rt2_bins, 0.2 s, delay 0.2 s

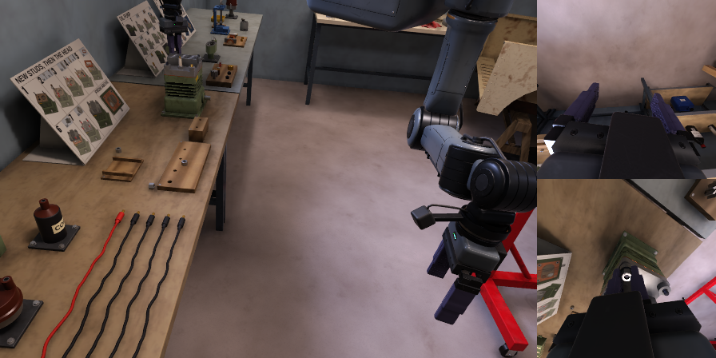R 9 -808 212, 0 1 -100, -99 15 0, 18. L 361 441 192, 12 -4 -99, 87 48 9, 94. Base. Camera 880 488 673, -63 -54 -57, -69 72 8

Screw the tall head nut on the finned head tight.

0 128 128 128 128 128 128 165 128 128 128 128 128 128 0 128 128 128
